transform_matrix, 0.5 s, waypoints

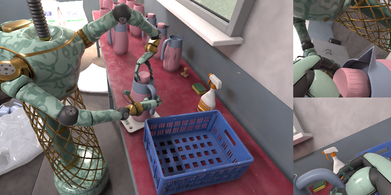R 446 207 960, -20 94 -29, 96 24 12, 16, tips 13 25 104, 18 53 105, 3 53 105. L 357 268 1022, 33 -16 -93, 46 89 1, 71, tips 13 2 105, 18 -81 105, 4 -81 105. Camera 686 -421 1545, -31 69 -66, 89 46 6
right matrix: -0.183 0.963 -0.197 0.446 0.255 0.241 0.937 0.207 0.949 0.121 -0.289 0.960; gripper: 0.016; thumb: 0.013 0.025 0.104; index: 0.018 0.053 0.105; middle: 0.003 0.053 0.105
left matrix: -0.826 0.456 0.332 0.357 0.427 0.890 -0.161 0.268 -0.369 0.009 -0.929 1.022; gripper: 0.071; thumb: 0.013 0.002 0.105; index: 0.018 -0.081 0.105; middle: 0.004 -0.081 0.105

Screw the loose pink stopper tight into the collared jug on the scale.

right matrix: -0.183 0.963 -0.198 0.445 0.254 0.241 0.937 0.206 0.950 0.121 -0.289 0.960; gripper: 0.001; thumb: 0.014 0.042 0.098; index: 0.018 0.042 0.101; middle: 0.003 0.047 0.103
left matrix: -0.827 -0.210 0.521 0.354 -0.176 0.978 0.114 0.264 -0.534 0.003 -0.846 1.020
